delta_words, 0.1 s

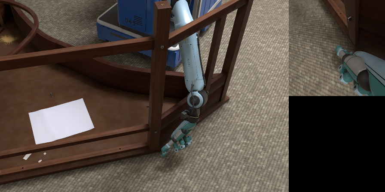R 204 1201 788, 26 59 -77, -70 66 27, 0, tips 66 124 88, 24 50 75, 7 183 120, -12 45 70, -28 44 65. Camera 1287, 2 72 69, 100 -2 0

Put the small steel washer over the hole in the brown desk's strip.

R right 7 up 3 away 3 cw 2 tipright 2t500500500i500500500m498500501r500500500l500499501
